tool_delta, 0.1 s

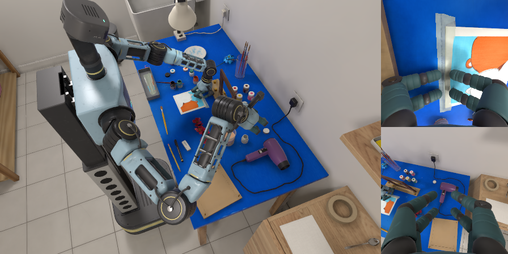R 191 744 527, 52 77 37, 57 1 -82, 24, tips 19 -20 131, 19 20 131, -19 20 131, -19 -20 131. L 9 1193 1020, -22 97 -8, -91 -24 -33, 11, tips 19 15 108, 19 -12 107, -19 -12 107, -19 16 108. Base. Camera 1185, -4 83 56, 100 5 0

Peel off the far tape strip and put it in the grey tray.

R500500500500500500499t500500500i500500500m500499500r500500500 L500501498498500500498t500499499i500500500m500502500r500498499 B500500500
